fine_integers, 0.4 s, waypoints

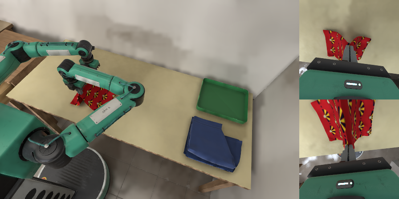R 443 -54 174, 0 0 -100, 4 -100 0, 2. L 604 -52 174, 0 -1 -100, 3 -100 1, 2. Base. Camera 27 -628 1006, 52 16 -84, 34 -94 4
44277,-5385,17441,31371,685,-56,214,60397,-5159,17405,31292,417,-34,176,0,0,0

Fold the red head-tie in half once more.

44361,-8515,21379,31354,666,-88,94,60532,-8281,21279,31299,426,-32,31,-22,1,0
